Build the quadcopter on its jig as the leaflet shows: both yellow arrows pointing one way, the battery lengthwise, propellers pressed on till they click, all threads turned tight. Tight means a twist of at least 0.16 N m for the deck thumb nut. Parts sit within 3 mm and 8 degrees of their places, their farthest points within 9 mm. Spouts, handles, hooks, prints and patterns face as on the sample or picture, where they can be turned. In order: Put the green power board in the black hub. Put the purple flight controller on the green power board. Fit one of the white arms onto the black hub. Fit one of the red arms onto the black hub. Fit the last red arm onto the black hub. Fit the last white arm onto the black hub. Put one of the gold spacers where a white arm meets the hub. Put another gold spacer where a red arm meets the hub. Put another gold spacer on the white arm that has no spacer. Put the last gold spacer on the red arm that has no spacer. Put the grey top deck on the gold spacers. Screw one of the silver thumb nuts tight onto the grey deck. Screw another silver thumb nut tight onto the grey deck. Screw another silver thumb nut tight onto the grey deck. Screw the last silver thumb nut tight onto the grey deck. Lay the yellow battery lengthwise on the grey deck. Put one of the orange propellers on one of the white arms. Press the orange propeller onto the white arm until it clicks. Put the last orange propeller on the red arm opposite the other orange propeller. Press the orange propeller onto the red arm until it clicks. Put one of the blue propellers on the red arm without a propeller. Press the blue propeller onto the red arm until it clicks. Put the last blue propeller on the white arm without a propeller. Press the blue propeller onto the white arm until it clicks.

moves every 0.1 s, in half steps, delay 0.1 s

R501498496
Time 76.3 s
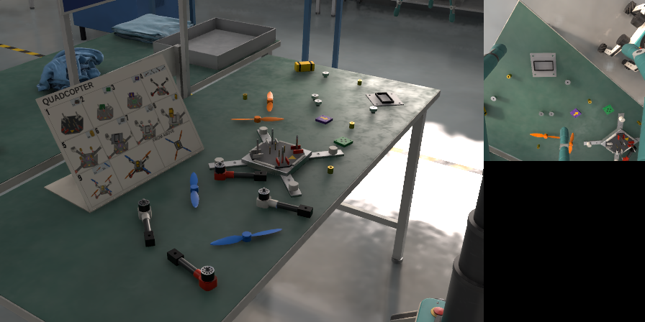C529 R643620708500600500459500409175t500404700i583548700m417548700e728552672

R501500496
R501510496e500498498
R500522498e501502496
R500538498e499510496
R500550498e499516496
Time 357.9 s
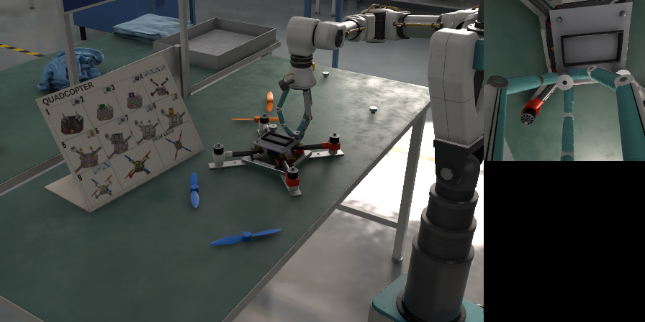C529 R537683620500600500466500594018t500485698i516503699m493512698e600624685

Rt501521492i463495485m516470487
Rt501521492i462496485m516469487
hold
Rt501522492i461497485m515467487
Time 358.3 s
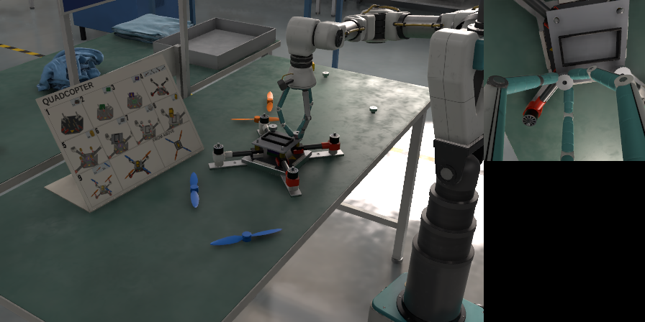C529 R537683620500600500469500595018t500484698i516504699m493512698e600624685

hold
Rt501522492i461497484m515466486
Rt501522492i463494485m515466486
Rt501516494i472495489m516478489
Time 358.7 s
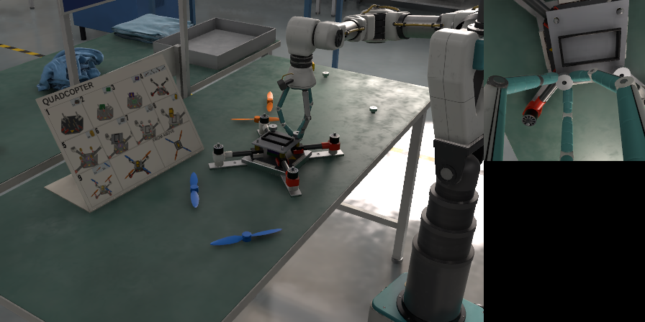C529 R537683620500600500469500595017t500484698i514507699m492511698e600624685

Rt500506498i491497497m505491497
Rt500499500i501499500m500501500
Rt500499500i502500500m499501500
Rt500499500i501500500m498500500
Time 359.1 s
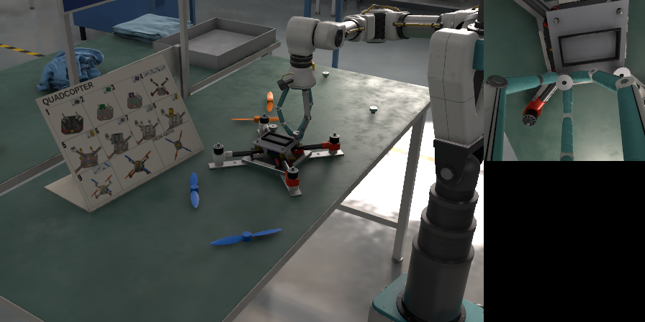C529 R537683620500600500469500595020t500483698i515508699m491512699e600624685

R500498498500502500500t500498500i502501500m498500500
Rt500494500i505503500m493501500
Rt500492501i506504500m488502500
Rt500495501m491501500
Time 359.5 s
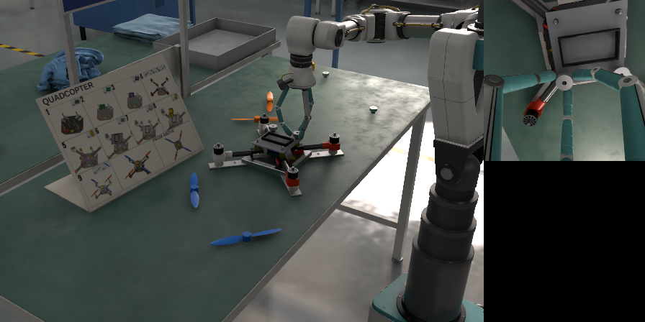C529 R537682620500600500470500595030t500478698i519510699m485514699e600624685

Ri502502500m495499500
hold
Ri500501500
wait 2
R498490498e499482504
R500478498e499466506
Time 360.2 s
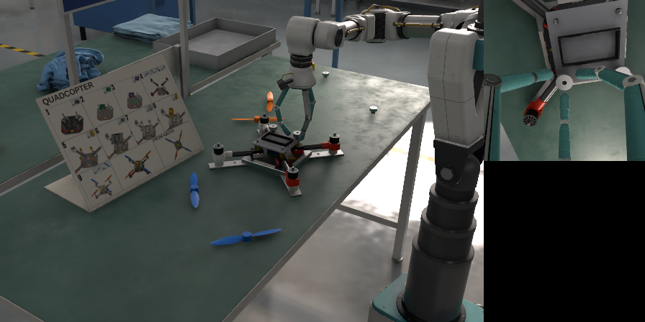C529 R537682620500600500470500595039t500474699i522513699m478513699e600624685

R504462503502496500500e503444513
R514454511500488500500e512448519
R535462538500466500500e541464539
R560476565500442500500
